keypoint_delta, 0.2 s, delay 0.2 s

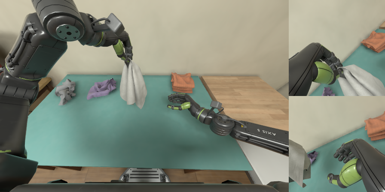R 135 393 314, -92 32 24, 24 -3 97, 42, tips 15 18 124, 21 76 125, 4 75 126, -12 76 122, -27 79 109. L -66 186 368, 20 95 25, -36 31 -88, 0, tips 18 -42 123, 21 -55 126, 4 -52 124, -13 -49 121, -27 -52 109. Base. Head 0 48. Camera 1369, 0 74 67, 100 0 0

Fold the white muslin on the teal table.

R476522498490458485490483493t500500500m500500500r500500500l500500500 L500500500498501496501499504t500487495i499509497m500502499r500500500l500500500 B500500500 E501500
